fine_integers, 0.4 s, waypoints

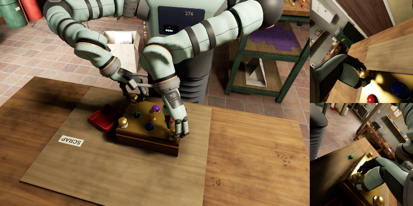R 506 -79 115, -1 -1 -100, -4 100 -1, 24, tips 13 22 104, 20 58 105, 6 58 106. L 604 73 116, 0 1 -100, -68 -74 0, 23, tips 14 -21 105, 21 -57 106, 6 -57 106. Base. Camera 947 119 558, -68 -20 -70, -26 97 -2
50608,-7879,11478,647,-31335,201,2389,1289,2171,10427,2012,5824,10524,559,5815,10564,60433,7253,11568,-29228,11386,82,2311,1381,-2149,10452,2128,-5694,10588,556,-5747,10555,0,0,0

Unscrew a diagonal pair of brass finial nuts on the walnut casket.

50485,-7721,11585,-12657,-28739,52,2608,1330,2104,10429,1912,5924,10524,559,5957,10556,60354,7291,11620,-21664,22688,61,2745,1357,-1932,10452,2128,-5894,10488,555,-5888,10542,19,13,1
